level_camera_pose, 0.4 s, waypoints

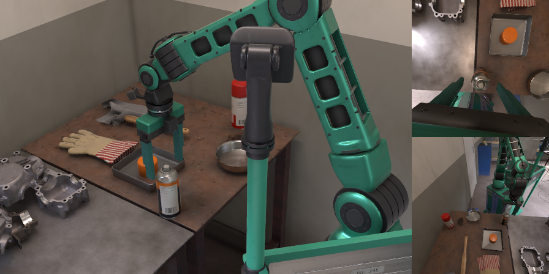R -136 811 1154, 0 100 0, 65 0 76, 98. Camera 977, -2 53 85, 100 3 0
R466703538500600500565500576098

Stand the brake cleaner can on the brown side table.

R466717538
